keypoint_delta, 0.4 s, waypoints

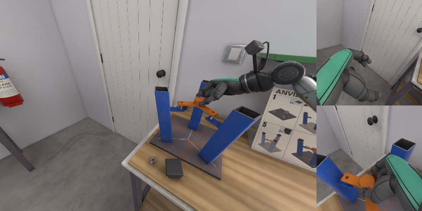R 171 175 361, -65 76 -2, -4 -1 100, 18, tips 16 24 124, 14 69 125, 6 45 63, -10 43 56, -22 42 51. L -429 232 28, 68 58 45, 48 11 -87, 72, tips 15 -4 124, 23 -90 125, 7 -90 126, -10 -40 66, -22 -39 59. Base. Head -15 16. Camera 412, 3 50 87, 100 -6 0

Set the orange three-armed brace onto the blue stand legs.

R499503500501500513502500483t504529491i505473491m500500501r500500500l501500500 L500500499502500497498499505t500500500i501500500m500500500r500500500l500500500 B500500500
